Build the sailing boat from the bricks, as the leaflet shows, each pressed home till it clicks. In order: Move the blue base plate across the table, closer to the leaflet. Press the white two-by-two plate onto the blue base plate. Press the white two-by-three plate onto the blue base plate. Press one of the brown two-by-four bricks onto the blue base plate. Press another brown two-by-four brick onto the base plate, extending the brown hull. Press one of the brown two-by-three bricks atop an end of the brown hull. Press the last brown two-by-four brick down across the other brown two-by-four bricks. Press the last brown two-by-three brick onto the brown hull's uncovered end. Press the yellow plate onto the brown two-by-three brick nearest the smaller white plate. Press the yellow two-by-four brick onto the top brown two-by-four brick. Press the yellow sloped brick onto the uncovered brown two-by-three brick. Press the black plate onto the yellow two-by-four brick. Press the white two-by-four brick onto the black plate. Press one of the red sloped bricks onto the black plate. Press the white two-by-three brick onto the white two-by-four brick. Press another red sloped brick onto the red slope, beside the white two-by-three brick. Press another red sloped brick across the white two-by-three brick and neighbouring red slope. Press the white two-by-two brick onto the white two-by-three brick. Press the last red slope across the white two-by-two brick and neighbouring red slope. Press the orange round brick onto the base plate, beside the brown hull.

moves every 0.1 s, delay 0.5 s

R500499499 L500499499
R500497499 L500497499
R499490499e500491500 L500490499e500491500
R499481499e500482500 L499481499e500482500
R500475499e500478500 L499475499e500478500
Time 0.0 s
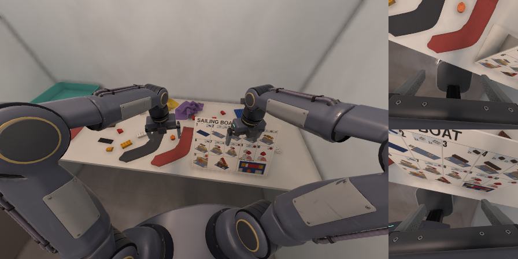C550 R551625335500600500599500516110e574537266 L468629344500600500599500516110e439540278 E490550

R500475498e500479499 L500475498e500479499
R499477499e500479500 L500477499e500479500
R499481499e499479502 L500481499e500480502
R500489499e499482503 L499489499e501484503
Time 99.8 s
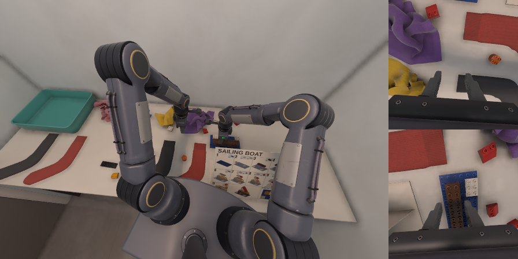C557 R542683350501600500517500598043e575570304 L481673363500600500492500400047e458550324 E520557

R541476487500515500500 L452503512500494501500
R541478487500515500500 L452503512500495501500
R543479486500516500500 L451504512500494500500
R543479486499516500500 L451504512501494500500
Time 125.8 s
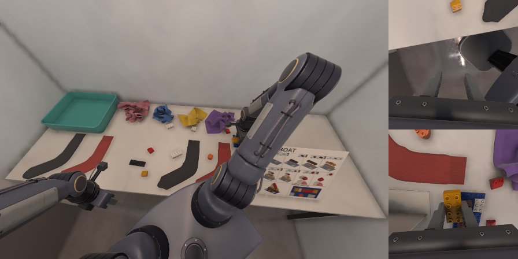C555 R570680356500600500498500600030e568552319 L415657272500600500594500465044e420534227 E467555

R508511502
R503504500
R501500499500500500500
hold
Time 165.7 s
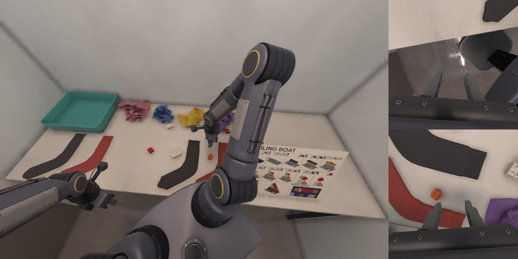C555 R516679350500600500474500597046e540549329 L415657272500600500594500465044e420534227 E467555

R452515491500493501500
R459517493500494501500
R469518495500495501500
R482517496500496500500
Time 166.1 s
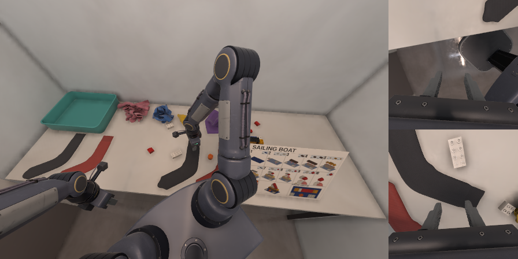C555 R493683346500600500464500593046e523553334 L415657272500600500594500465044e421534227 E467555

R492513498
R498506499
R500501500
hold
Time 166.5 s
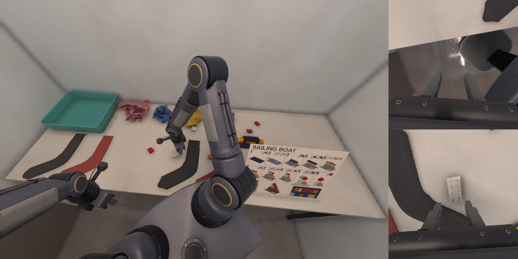C555 R475691343500600500455500589046e508561337 L416657272500600500594500465044e421534227 E467555

hold
hold
hold
R502500499
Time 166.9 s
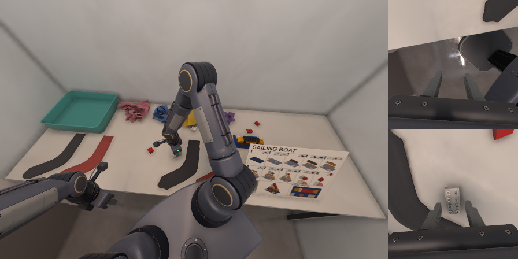C555 R473695343500600500454500589046e504564338 L416657272500600500594500465044e421534227 E467555

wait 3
R500508499
R500516500
R501518500
R501514499
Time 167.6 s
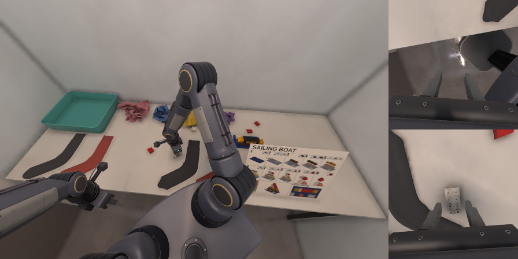C555 R473695343500600500454500589046e504564338 L416657272500600500594500465044e421534227 E467555

R500507499501499501500
hold
R501499499500500500500
hold
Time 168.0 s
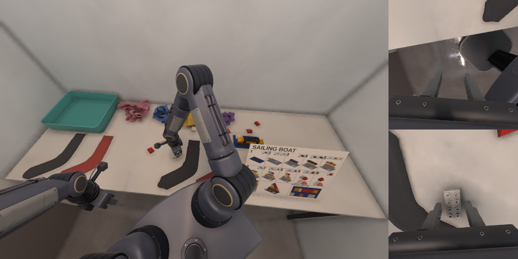C555 R473700343500600500454500589046e500568339 L416657272500600500594500465044e421534227 E467555

R501500500
hold
hold
R500499499500500500460
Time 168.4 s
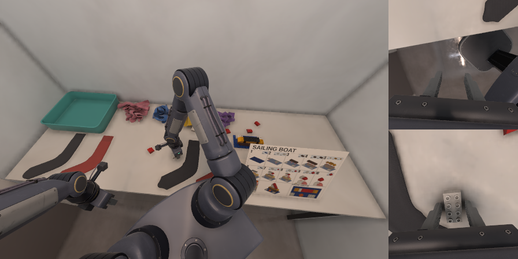C555 R473702343500600500453500588046e498569340 L416657272500600500594500465044e421534227 E467555

R500499499500500500460
R501499500500500500460
hold
R500500499500500500460
R500500499500500500469
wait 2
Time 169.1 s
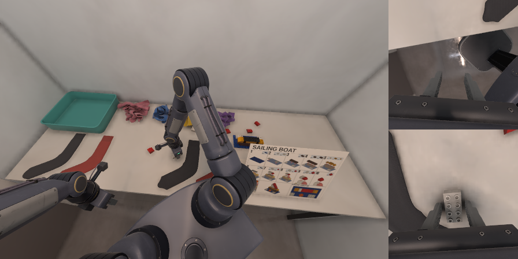C555 R473702343500600500453500588042e499569340 L416657272500600500594500465044e421534227 E467555

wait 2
R501493499
R501482499
R506474501500501500500
R516471502500502500500
R530472504500504500500
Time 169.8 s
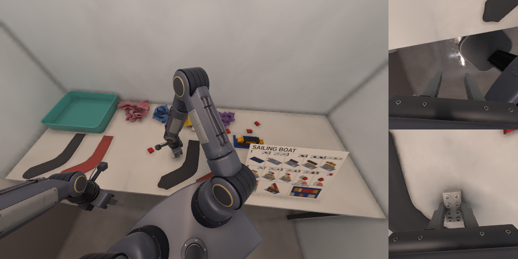C555 R473702343500600500453500588030e499569340 L416657272500600500594500465044e421534227 E467555

R542476505500506500500
R549480507500507500500
R552484507500507500500
R553487507500507500500
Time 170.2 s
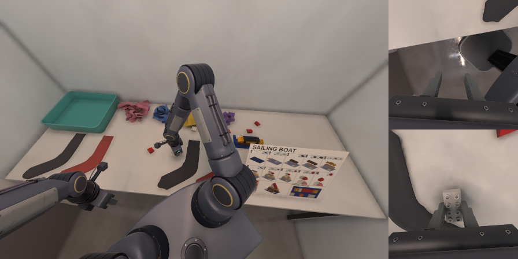C555 R475694344500600500454500589030e507562338 L416657272500600500594500465044e421534227 E467555

R553488507500507500500
R554489508500508499500
R554490508500508499500
R554491508500507500500
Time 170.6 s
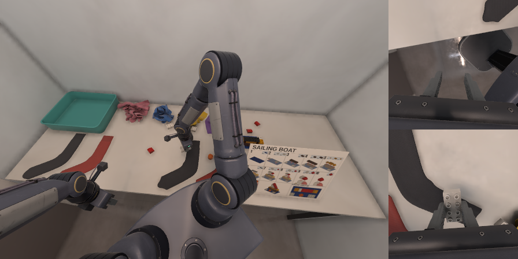C555 R494684346500600500462500593030e526553334 L416657272500600500594500465044e421534227 E467555

R553492507500507500500
R554493507500507499500
R554494508500507499500
R554494508500507500500
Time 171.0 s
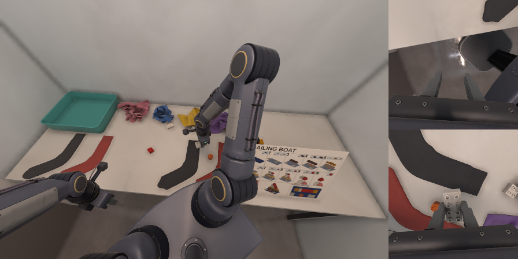C555 R517679350500600500473500596030e544549328 L415657272500600500594500465044e420534227 E467555

R554495507500507500500
R554496507501507500500
R554497507501507499500
R554499507500507499500
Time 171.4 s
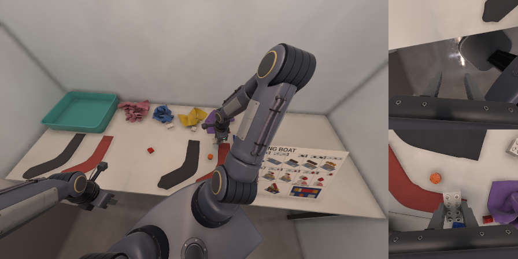C555 R540676353500600500484500599030e556547321 L415657272500600500594500465044e420534227 E467555

R554502507500507500500
R551505507500507500500
R543508505500506499500
R533512503500505499500
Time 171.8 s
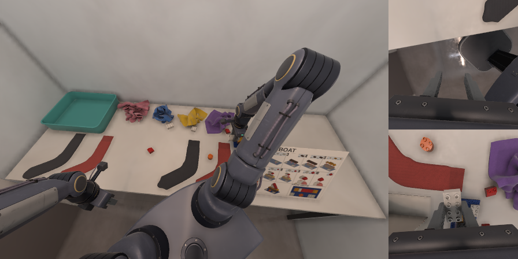C555 R564674357499600500495500600030e565548317 L415657272500600500594500465044e420534227 E467555

R519514502
R509511501501502500500
hold
R500500499
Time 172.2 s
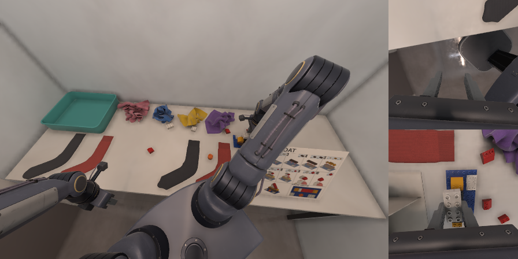C555 R587676360500600500505500600030e572554318 L415657272500600500594500465044e420534227 E467555

hold
hold
hold
hold
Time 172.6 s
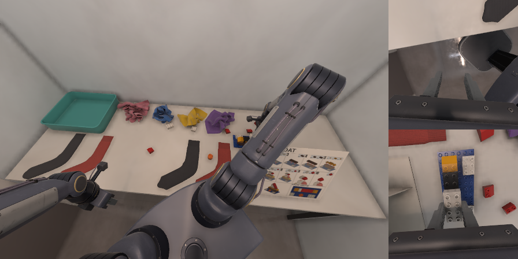C555 R594682361500600500510500600030e576558320 L415657272500600500594500465044e420534227 E467555

R498498499
hold
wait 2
R500502498
R500505497500499500500
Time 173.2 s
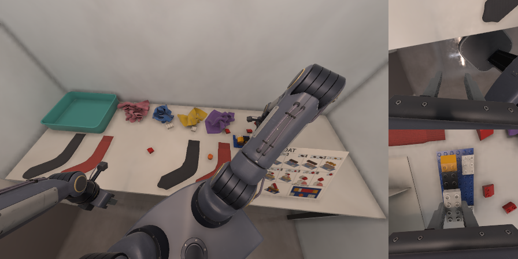C555 R594681361500600501510499600030e576558320 L415657272500600500594500465044e420534227 E467555

R500506498
R500504498
R500502498
R499503497
R499508498
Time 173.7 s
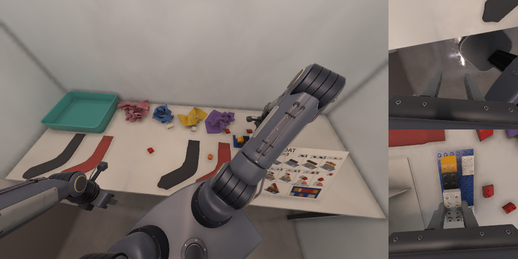C555 R594682361500600501509499600030e576559321 L415657272500600500594500465044e420534227 E467555

R498512498
R498512498
R498509498
R499504498
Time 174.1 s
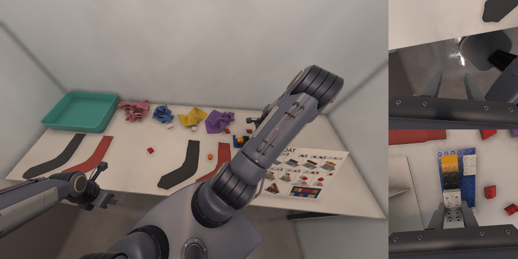C555 R594684361500600501509499600030e576560321 L415657272500600500594500465044e420534228 E467555

R499500499
R500499499
hold
hold
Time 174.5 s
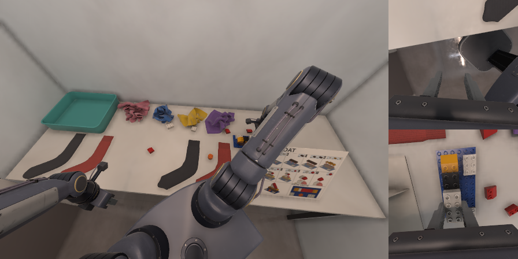C555 R594685361500600501509499600031e577560323 L415657272500600500594500465044e420534228 E467555

R499499498500500500515
hold
hold
hold
